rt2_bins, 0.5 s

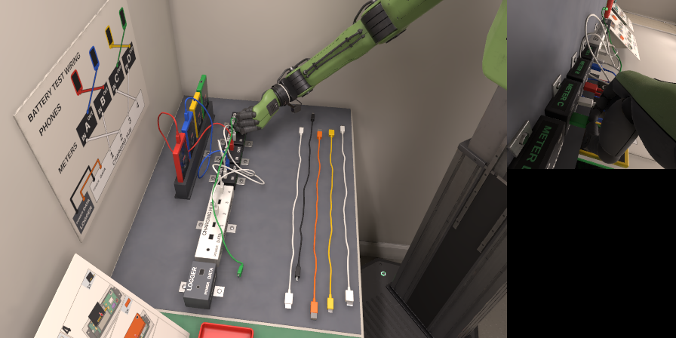R 345 -536 60, 78 -51 -37, 57 82 7, 0, tips 17 37 107, 19 51 108, 7 45 63, -10 43 56. Base. Camera 720 280 824, -33 -61 -73, -88 47 0

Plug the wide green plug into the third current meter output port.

0 126 129 127 129 129 127 255 128 128 128 128 128 128 128 128 128 128 128 128 128 128 128
